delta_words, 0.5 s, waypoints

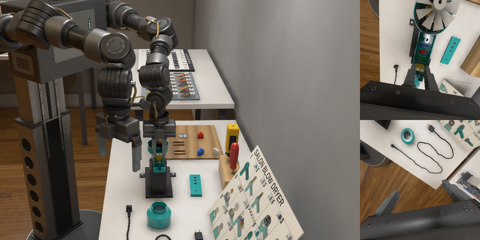R -145 550 922, 0 100 0, 80 0 -60, 110. L -56 725 1262, 0 100 1, 100 0 8, 21. Base. Camera 900, 1 43 90, 100 -2 0

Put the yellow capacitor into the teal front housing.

R right 0 L down 15 cw 1 close 4 B500500500
